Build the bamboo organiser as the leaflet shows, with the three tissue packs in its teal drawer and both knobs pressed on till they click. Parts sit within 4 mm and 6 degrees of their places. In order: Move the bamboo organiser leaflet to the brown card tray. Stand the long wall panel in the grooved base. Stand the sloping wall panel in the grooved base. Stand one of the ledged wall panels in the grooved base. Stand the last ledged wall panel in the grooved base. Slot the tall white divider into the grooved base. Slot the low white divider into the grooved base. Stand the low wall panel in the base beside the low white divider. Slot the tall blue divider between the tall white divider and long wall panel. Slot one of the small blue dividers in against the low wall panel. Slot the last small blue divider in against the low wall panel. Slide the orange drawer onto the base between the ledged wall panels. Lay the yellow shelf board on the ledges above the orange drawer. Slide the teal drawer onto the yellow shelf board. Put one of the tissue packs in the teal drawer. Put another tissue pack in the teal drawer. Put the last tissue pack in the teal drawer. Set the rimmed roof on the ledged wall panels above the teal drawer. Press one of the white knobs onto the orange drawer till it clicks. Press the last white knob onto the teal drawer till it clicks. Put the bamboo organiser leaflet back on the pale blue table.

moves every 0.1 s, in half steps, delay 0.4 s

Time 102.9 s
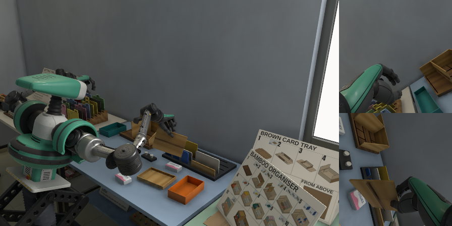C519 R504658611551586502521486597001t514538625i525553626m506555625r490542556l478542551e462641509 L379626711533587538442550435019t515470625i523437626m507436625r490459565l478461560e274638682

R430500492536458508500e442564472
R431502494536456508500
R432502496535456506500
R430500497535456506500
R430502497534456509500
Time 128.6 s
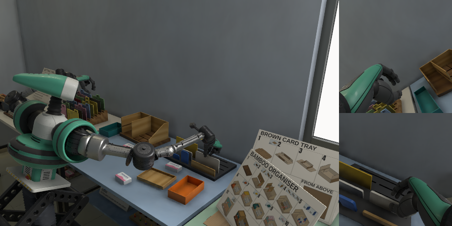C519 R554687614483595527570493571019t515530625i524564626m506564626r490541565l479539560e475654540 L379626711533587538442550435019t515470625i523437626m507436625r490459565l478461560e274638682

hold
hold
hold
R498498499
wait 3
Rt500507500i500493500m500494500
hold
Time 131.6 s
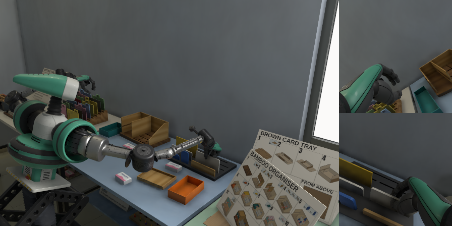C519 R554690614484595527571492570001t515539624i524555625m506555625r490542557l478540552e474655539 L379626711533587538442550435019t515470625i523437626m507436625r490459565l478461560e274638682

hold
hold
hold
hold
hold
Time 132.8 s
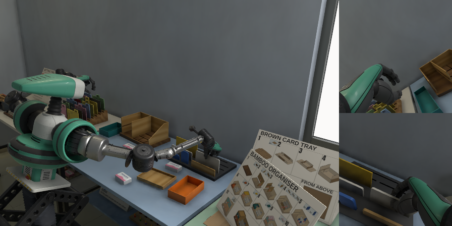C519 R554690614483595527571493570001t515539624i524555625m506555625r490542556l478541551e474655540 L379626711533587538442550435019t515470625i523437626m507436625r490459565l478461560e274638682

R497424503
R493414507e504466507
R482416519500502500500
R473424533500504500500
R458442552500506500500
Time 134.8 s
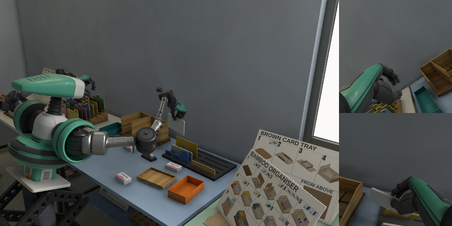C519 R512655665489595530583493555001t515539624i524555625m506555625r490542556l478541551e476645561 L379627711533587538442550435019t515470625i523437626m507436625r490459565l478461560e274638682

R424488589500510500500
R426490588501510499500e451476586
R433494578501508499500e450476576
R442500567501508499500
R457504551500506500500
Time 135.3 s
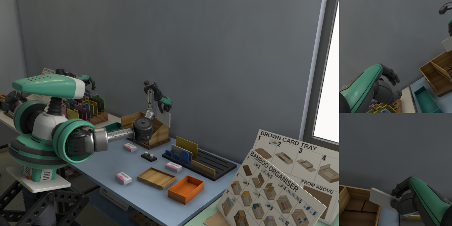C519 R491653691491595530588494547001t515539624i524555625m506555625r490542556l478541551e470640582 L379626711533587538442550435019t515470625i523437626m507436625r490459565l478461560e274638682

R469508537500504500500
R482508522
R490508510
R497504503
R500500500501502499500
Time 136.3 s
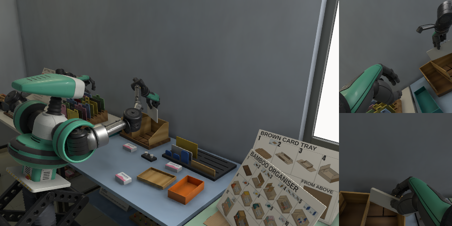C519 R475654710494595531592493540001t515539624i524555625m506555625r490542556l478541551e456636603 L379626711533587538442550435019t515470625i523437626m507436625r490459565l478461560e274638682

hold
hold
R500500500500502500500
R501504501497504500500
R501516501497506500500
R500528503497506500500
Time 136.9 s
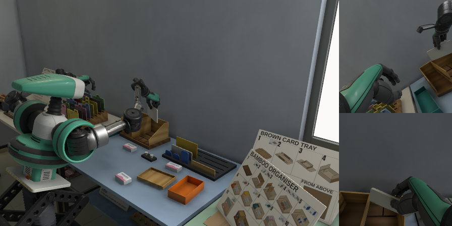C519 R475654710494595531591493540001t515539624i524555625m506555625r490542556l478541551e456636603 L379627711533587538442550435019t515470625i523437626m507436625r490459565l478461560e274638682

R499542501497504500500
R500548500
R501550499
R499552499
R499550499500496500500e510520490
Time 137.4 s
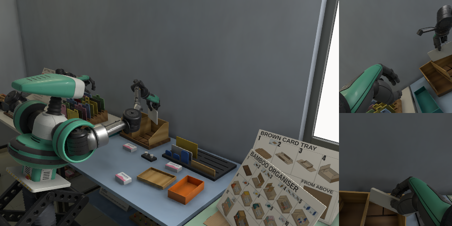C519 R475658711495595529593494537001t515539624i524555625m506555625r490542556l478541551e455637604 L379627711533587538442550435019t515470625i523437626m507436625r490459565l478461560e274638682

R499552499500494500500
R501546499500488500500
R500542500500482500500
R500530500499478499500
R499522501499474499500
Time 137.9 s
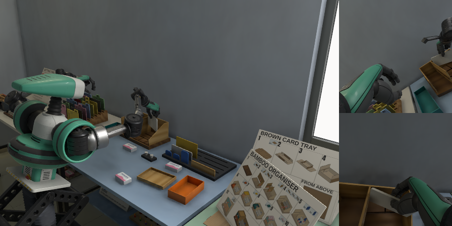C519 R475671711495596529592494538001t515539624i524555625m506555625r490542556l478541551e456643603 L379627711533587538442550435019t515470625i523437626m507436625r490459565l478461560e274638682

R499512501499474499500
R500508500499474499500
R499508501499476499500t500512496i498493497m500494497l500501500
R500510500500480500500
R500512500500486500500
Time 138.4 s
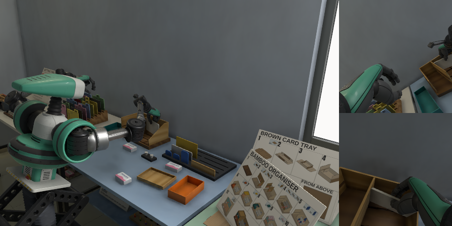C519 R475680711491596527586494551001t515539624i524555625m506555625r490542556l478541551e459648600 L379626711533587538442550435019t515470625i523437626m507436625r490459565l478461560e274638682

R500512500
R500510500
R499508499
hold
hold
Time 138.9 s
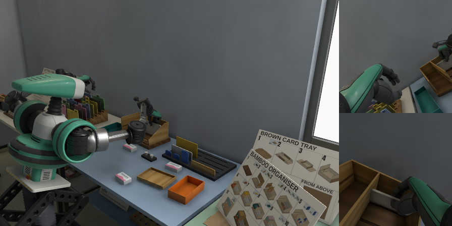C519 R475683711487596524574493567001t514538624i524554625m506555625r490543556l478542551e460651598 L379627711533587538442550435019t515470625i523437626m507436625r490459565l478461560e274638682

R500498500
hold
R500498500500498500500
hold
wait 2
R500500500499502501500
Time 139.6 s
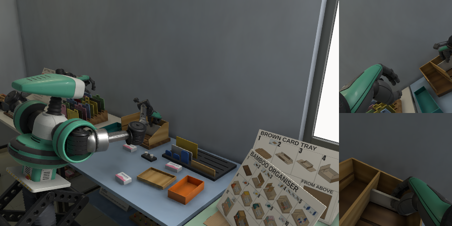C519 R475684711487596524574493567001t514538624i524554625m506555625r490543556l478542551e461652598 L379626711533587538442550435019t515470625i523437626m507436625r490459565l478461560e274638682

R501500499497502503500
R501500499497504506500
R501500499497504506500
hold
R500502500t502513495i498495498
R500504500
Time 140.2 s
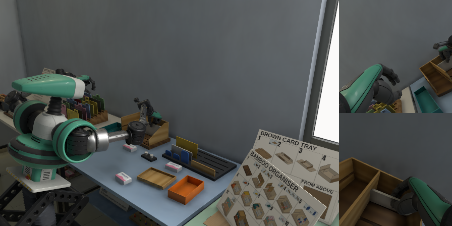C519 R475685711486596523574494567001t514538624i524554625m506555625r490543556l478542551e460652598 L379626711533587538442550435019t515470625i523437626m507436625r490459565l478461560e274638682

R500506500
R501506499501500501500
R500510497503500503500
R502512496503500503500
R500500500500500500500
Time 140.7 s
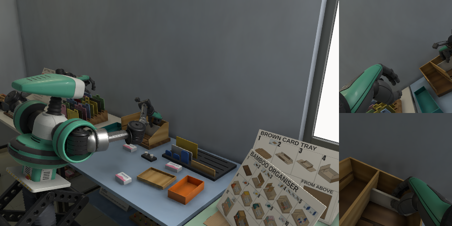C519 R475685711484596522575498566001t514539624i523555625m506555625r490543556l478542551e460652599 L379626711533587538442550435019t515470625i523437626m507436625r490459565l478461560e274638682

R501498501
R501500501500500500500
hold
hold
hold
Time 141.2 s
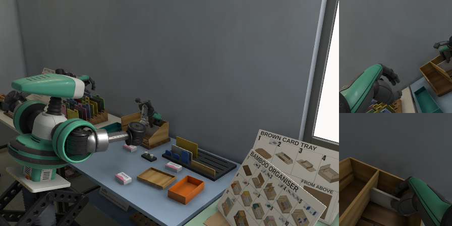C519 R475686711483596524575497566001t515539624i523555625m506555625r490543556l478542551e460652598 L379626710533586538442550435019t515470625i523437626m507436625r490459565l478461560e274638682

R500496497501498499500
R500494497502496496500t501511496
R500492497502496496500
R497492497502496493500
hold
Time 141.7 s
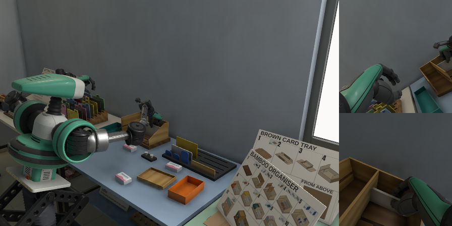C519 R475686711483596523575497566001t514539624i523555625m506555625r490543556l478542551e460652598 L379626711533587538442550435019t515470625i523437626m507436625r490459565l478461560e274638682

R497498500
hold
hold
hold
hold
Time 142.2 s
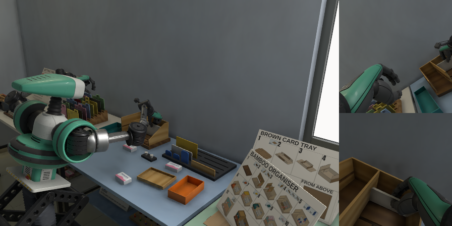C519 R475684710486596524573493568001t514539624i523555625m506555625r490543556l478542551e461652597 L379626711533587538442550435019t515470625i523437626m507436625r490459565l478461560e274638682

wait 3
R499498501497498500500
R500498503
R500498503
R499500501
R500502500
R500504500
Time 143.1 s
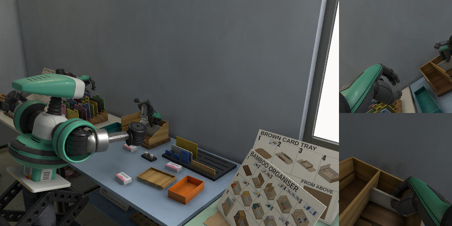C519 R475685711486596523573494569001t514539624i523555625m506555625r490543556l478542551e461652597 L379626711533587538442550435019t515470625i523437626m507436625r490459565l478461560e274638682

R500504500
R499504499
R500506497
R503508497501500501500
R503508497503498503500
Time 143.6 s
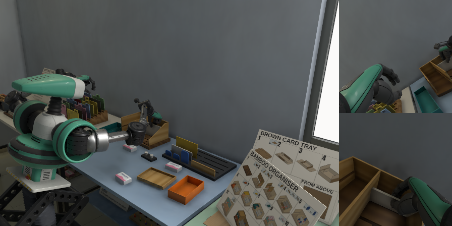C519 R475685711486596523572494569001t514539624i523555625m506555625r490543556l478542551e460652598 L379626711533587538442550435019t515470625i523437626m507436625r490459565l478461560e274638682

R501508499
R500508497501500501500
R499506499
R500504500
Rt500511496i500494498
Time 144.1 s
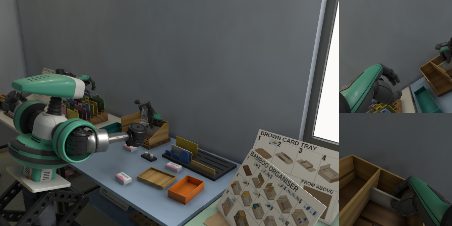C519 R475687711485596524572495569001t514539624i523555625m506555625r490543556l478542551e461654597 L379627711533587538442550435019t515470625i523437626m507436625r490459565l478461560e274638682

hold
hold
Rt500506498i499497499m500497498
Rt500501500i499500500m500500501
Rt500499500i499501500m500501500
Rt500499500i500502500m500502500
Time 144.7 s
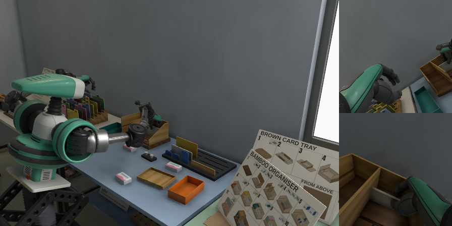C519 R475689711485596524572495569001t514539624i524555625m506555625r490543556l478542551e461654597 L379626711533587538442550435019t515470625i523437626m507436625r490459565l478461560e274638682

Rt500498500i500502500m500502500
Rt500497500i500503500m500503500
Rt500495500i500506500m500505500r500500503l501498502
Rm500505500r500499504l500499503
Rt501497500r500497504l501498505
Rr500498505l500499504
Rr500499505
Rt500499500r500501503l500500502
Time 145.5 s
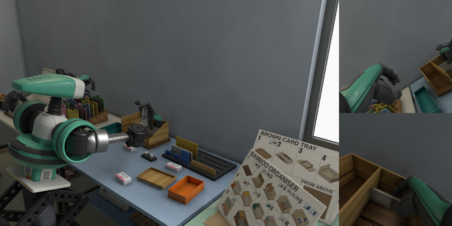C519 R475689711485596524572495569011t514534624i523560625m506560625r490542557l478542552e461654597 L379627711533587538442550435019t515470625i523437626m507436625r490459565l478461560e274638682

Rr500500502
Rr500500502l501500502
hold
hold
R499492499
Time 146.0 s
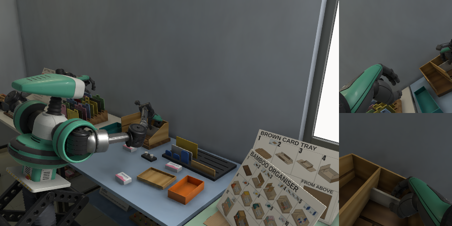C519 R475689711484596524572495569017t515531624i523563625m506563625r490540564l478540558e461654597 L379626711533587538442550435019t515470625i523437626m507436625r490459565l478461560e274638682

R499482499l500499501
R501460499
R503442497
R507428490
R515428478503500500500
R531440454e530478459
R549460433504500499500e542490434
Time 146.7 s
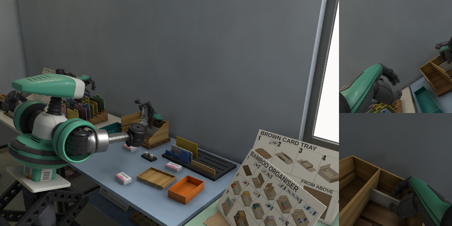C519 R475685710484596524572495569018t515530624i523563625m506563625r490540566l479539560e461653597 L379627711533587538442550435019t515470625i523437626m507436625r490459565l478461560e274638682

R564486410503500497500e549506411
R570508397506500497500e548520396
R575518390506500497500e540522387
R576518388506500497500e530518385
R576518388506500497500
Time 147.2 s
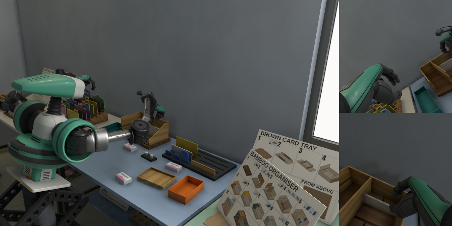C519 R481670702485595526572493569018t515530624i523563625m506563625r490540566l479539560e466648590 L379626711533587538442550435019t515470625i523437626m507436625r490459565l478461560e274638682

R576520388506500497500
R578516390506500497500
R575520392506502497500
R566528403
R554538420503500497500
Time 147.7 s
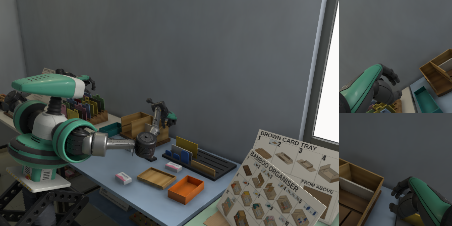C519 R500673676488594531572487568018t515530624i523563625m506563625r490540566l479539560e475652562 L379627711533587538442550435019t515470625i523437626m507436625r490459565l478461560e274638682

R539546442e489498447
R525546463501500499500
R512536483
R503526494
hold
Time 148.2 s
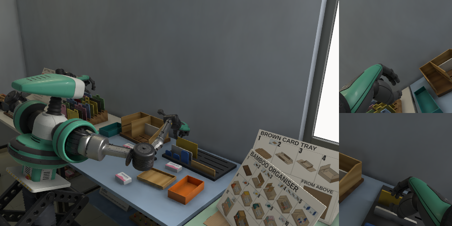C519 R517679651491593535572482566018t515530624i523563625m506563625r490540566l479539560e474654539 L379626710533587538442550435019t515470625i523437626m507436625r490459565l478461560e274638682

R500504500
hold
hold
hold
R499510499
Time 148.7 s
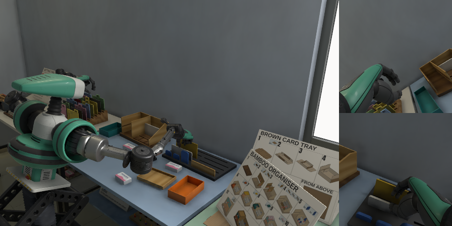C519 R521688646492593536572481566018t515530624i523563625m506563625r490540566l479539560e473655534 L379626711533587538442550435019t515470625i523437626m507436625r490459565l478461560e274638682

R499520499501500499500
R499534499
R499538499
R499532499
R499522499
R500510500
Rm500501500
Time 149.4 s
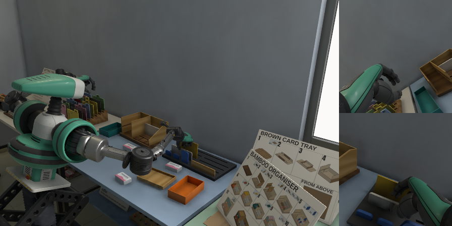C519 R521693646492593536572480566018t515530624i523563625m506563625r490540566l479539560e473656534 L379626711533587538442550435019t515470625i523437626m507436625r490459565l478461560e274638682

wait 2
Rt500504500i500495500m500496500
hold
Rt500504500i500495500m500495500
Rt500504500i500495500m500495500
Ri500495500m500495500
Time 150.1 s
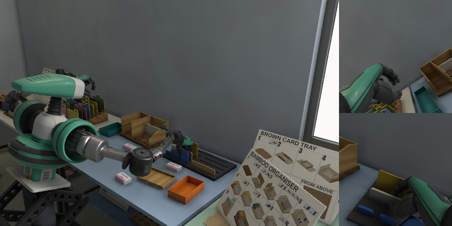C519 R521696646492593537572480566017t515530624i523563625m506563625r490540566l479539560e473657534 L379626711533587538442550435019t515470625i523437626m507436625r490459565l478461560e274638682

Rt500504500i500495500m500495500
Rt500499500i500495500m500495500
R500500500t501505499i499498499m500499499l500500499
Rt501511497i499496498m499497498r500500497l501500498
Rt502516495i499496497m499496497l501500497
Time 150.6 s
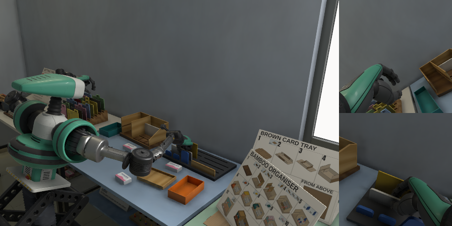C519 R521696646492593537572480566004t515536624i524555626m506555625r490540566l479539560e473657534 L379626711533587538442550435019t515470625i523437626m507436625r490459565l478461560e274638682

Rt501513495i499494497r500500497
Rt501514495i498492497m500493497r500500497l501500497
Rt501513496r500500497
Rr500500497l501501498
Rr500500497l500500498
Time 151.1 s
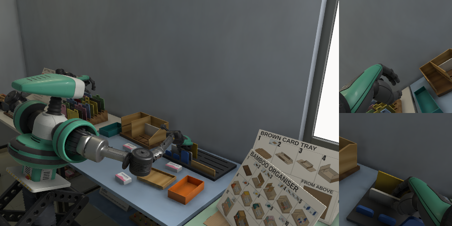C519 R521696646492593536572480566002t515538624i524554625m506554625r490540564l479539557e473657534 L379627711533587538442550435019t515470625i523437626m507436625r490459565l478461560e274638682

R500498500
R500496500r500501497l500500498
R500490500
R500482500
R499472501r499501499l500501499
R494462505
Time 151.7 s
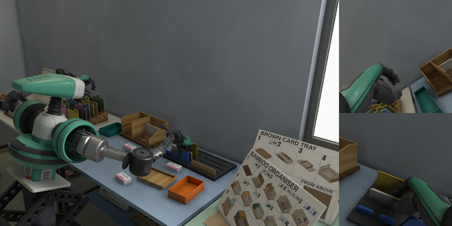C519 R521696646492593536572480566001t515537624i524554626m507554625r491540559l479539554e473657534 L379626711533587538442550435019t515470625i523437626m507436625r490459565l478461560e274638682

R487452512500498500500
R475446526499494501500r500502499l500501499
R462444541499492501500
R446448556497488503500
R437450567497486503500e511490556
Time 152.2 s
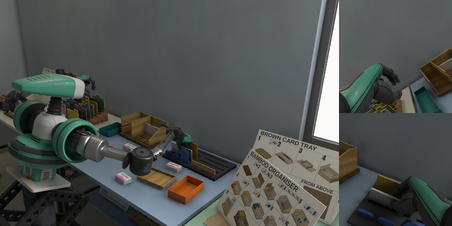C519 R520691646492593537572480566001t515537624i524553625m507554625r490541557l479540552e473656534 L379626711533587538442550435019t515470625i523437626m507436625r490459565l478461560e274638682

R428452575496484504500e510488567
R423456579494484503500e507488572
R421460579494484503500e504490578
R422458581496484504500e498486581
R422458581496482504500
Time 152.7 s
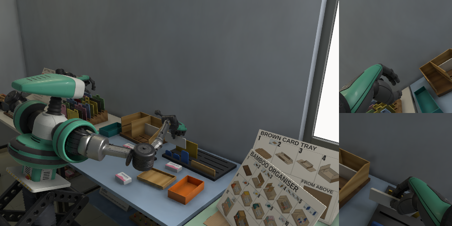C519 R510678657488593534567482572001t515537624i524553625m507554625r490543556l478541551e475655542 L379626711533587538442550435019t515470625i523437626m507436625r490459565l478461560e274638682

R422456581497482503500
R423460579496484501500
R425462578496484501500
R431468570497486503500
R440476561497488503500e475476567
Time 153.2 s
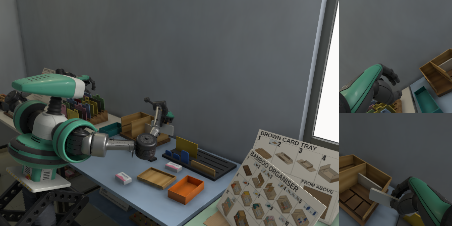C519 R490668677480594527556488582001t515537624i524553625m507554625r490543556l478541551e475651562 L379626711533587538442550435019t515470625i523437626m507436625r490459565l478461560e274638682

R454488545497490503500
R468494533499492501500
R482502519
R491504508
hold
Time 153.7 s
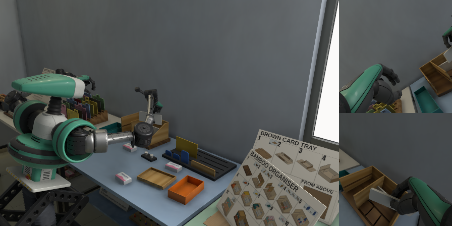C519 R472660695475595521545492589001t515537624i524553625m507554625r490543556l478541551e470646583 L379627711533587538442550435019t515470625i523437626m507436625r490459565l478461560e274638682

R500502500
hold
hold
hold
R499500499501502499500
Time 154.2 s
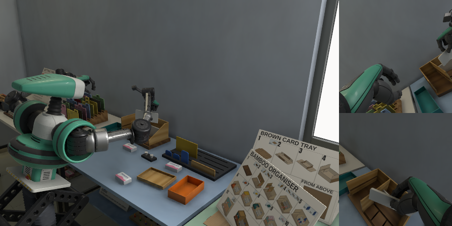C519 R467660700474595519542493591001t515537624i524553625m507554625r490543556l478541551e467645588 L379626711533587538442550435019t515470625i523437626m507436625r490459565l478461560e274638682

R497504500502502496500
R496514501503504494500
R496526504504504496500
R497538503503502497500
R500546500
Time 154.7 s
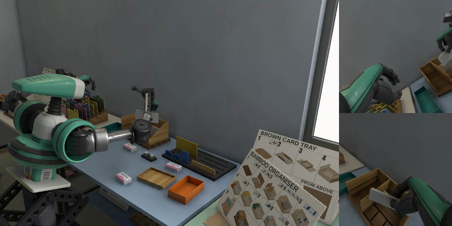C519 R467660700475595520542492590001t515537624i524553625m507554625r490543556l478541551e467645588 L379626711533587538442550435019t515470625i523437626m507436625r490459565l478461560e274638682

R499552499
R499552499
R497552500500502500500
R500552500500506500500t502514495i499494498m499493496l500501500e502516490
R499548499500512500500
